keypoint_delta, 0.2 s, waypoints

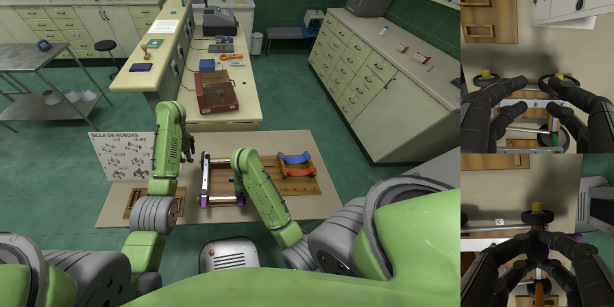R 46 659 247, 0 100 0, 4 0 -100, 0, tips 19 -3 145, 18 6 145, -18 3 145, -18 -4 145. L -194 596 386, 0 100 0, -3 0 100, 24, tips 18 20 147, 18 -20 147, -18 -20 147, -18 20 147. Base. Head -8 56. Camera 813, 0 83 56, 100 0 0

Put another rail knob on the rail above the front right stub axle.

R500508501498501497498500497t499506497i500489495m500490495r500511495 L501500500500500506500500497t500500500i500500500m500500500r500500500 B500500500 E500500
